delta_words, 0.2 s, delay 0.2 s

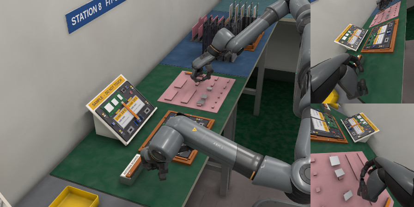R 171 818 1480, 0 100 0, -99 0 -14, 2, tips 17 33 107, 25 58 109, 6 44 64, -13 42 57. L -30 792 852, 0 100 1, 42 0 -91, 9, tips 17 -28 107, 26 -64 109, 6 -44 74, -13 -40 66. Base. Camera 869, -3 53 85, 100 5 0

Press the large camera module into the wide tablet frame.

R left 59 up 6 near 99 cw 16 close 1t501507497i500494497m500500500r500500500 L left 1 down 1 open 1t500500500i500500500m500500500r500500500
